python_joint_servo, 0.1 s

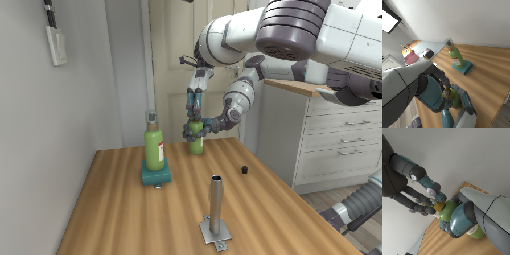R joints 127 77 -122 127 -61 -29 -133, 682 -197 87, 34 94 -5, 94 -34 -4, 6, tips 21 44 151, 30 75 152, 6 66 152. L joints 144 -9 -99 79 93 -115 153, 673 -233 155, 1 0 -100, -34 -94 0, 25, tips 21 -33 153, 34 -79 155, 9 -78 155. Torso joints 285. Camera 818 545 390, -15 -93 -34, -99 16 -1
right.servo_j([2.217, 1.335, -2.129, 2.215, -1.059, -0.512, -2.329])
right.gripper.move(0.006)
right.move_thumb(0.021, 0.044, 0.151)
right.move_index(0.030, 0.075, 0.152)
right.move_middle(0.006, 0.066, 0.152)
left.servo_j([2.505, -0.158, -1.733, 1.383, 1.629, -2.010, 2.676])
left.gripper.move(0.025)
left.move_thumb(0.021, -0.033, 0.153)
left.move_index(0.034, -0.079, 0.155)
left.move_middle(0.009, -0.078, 0.155)
torso.move(0.285)

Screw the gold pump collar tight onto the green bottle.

right.servo_j([2.211, 1.334, -2.129, 2.212, -1.069, -0.515, -2.317])
right.gripper.move(0.000)
right.move_thumb(0.022, 0.066, 0.143)
right.move_index(0.029, 0.063, 0.149)
right.move_middle(0.006, 0.061, 0.151)
left.servo_j([2.507, -0.157, -1.734, 1.391, 1.614, -2.003, 2.634])
left.gripper.move(0.010)
left.move_thumb(0.022, -0.040, 0.152)
left.move_index(0.033, -0.075, 0.154)
left.move_middle(0.009, -0.076, 0.154)
